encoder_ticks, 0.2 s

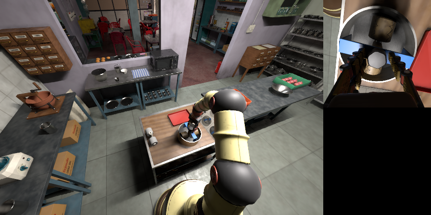R joints 10 22 36 85 0 37 -136, 602 -100 172, 0 0 -100, 82 58 0, 52. Torso joints 354. Base. Camera 60 188 1026, 69 -2 -72, -3 -100 0
2163,2294,2457,3020,2051,2468,506,52,354,0,0,2048

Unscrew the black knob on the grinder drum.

2163,2294,2457,3020,2053,2468,811,52,354,0,0,2048
